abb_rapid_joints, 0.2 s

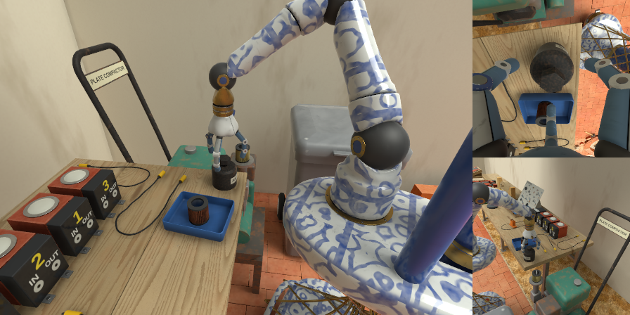R joints 46 36 62 116 -40 52 -130, 463 23 107, 0 1 -100, -98 21 0, 106, tips 0 -60 147, 53 31 147, -53 31 147. Torso joints 558. Base. Camera 68 571 536, 45 -71 -54, -84 -54 1
MoveAbsJ [45.6,35.8,61.6,115.8,-39.8,52.4,-130.5], vmax, fine, tool0;
g_MoveTo 106.2;
Set_thumb [0.0,-60.0,146.8];
Set_index [53.4,31.0,146.7];
Set_middle [-53.3,30.8,146.7];
Set_torso [558.0];
Set_base [0.0,0.0,0.0];

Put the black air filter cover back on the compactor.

MoveAbsJ [42.4,38.7,57.1,117.3,-44.1,48.2,-127.4], vmax, fine, tool0;
g_MoveTo 90.7;
Set_thumb [0.0,-56.2,146.8];
Set_index [43.5,25.1,146.7];
Set_middle [-43.4,24.9,146.7];
Set_base [-0.1,-0.2,0.0];
